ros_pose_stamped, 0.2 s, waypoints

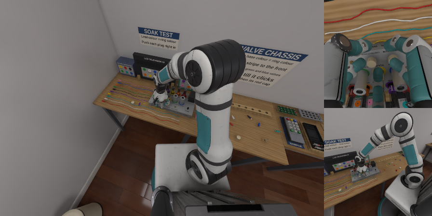R 499 187 174, 1 0 -100, 99 11 1, 41, tips 0 -28 146, 27 -9 147, 17 23 147, -17 24 146, -28 -9 146. Base. Camera 12 187 857, 55 -1 -84, -2 -100 0
pose: {position: {x: 0.4988, y: 0.1870, z: 0.1735}, orientation: {x: 0.668, y: 0.744, z: 0.005, w: 0.003}}
gripper: {position: 0.0414}
thumb: {thumb_x: 0.0000, thumb_y: -0.0284, thumb_z: 0.1462}
index: {index_x: 0.0273, index_y: -0.0089, index_z: 0.1467}
middle: {middle_x: 0.0167, middle_y: 0.0232, middle_z: 0.1468}
ring: {ring_x: -0.0169, ring_y: 0.0236, ring_z: 0.1464}
little: {little_x: -0.0279, little_y: -0.0092, little_z: 0.1464}
base: {forward: 0.0000, left: 0.0000, turn_left: 0.000}

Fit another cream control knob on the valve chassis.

pose: {position: {x: 0.4775, y: 0.1351, z: 0.1667}, orientation: {x: 0.663, y: 0.749, z: 0.002, w: 0.003}}
gripper: {position: 0.0415}
thumb: {thumb_x: 0.0000, thumb_y: -0.0285, thumb_z: 0.1462}
index: {index_x: 0.0271, index_y: -0.0089, index_z: 0.1466}
middle: {middle_x: 0.0167, middle_y: 0.0229, middle_z: 0.1468}
ring: {ring_x: -0.0169, ring_y: 0.0233, ring_z: 0.1463}
little: {little_x: -0.0274, little_y: -0.0088, little_z: 0.1464}
base: {forward: 0.0000, left: -0.0001, turn_left: 0.000}
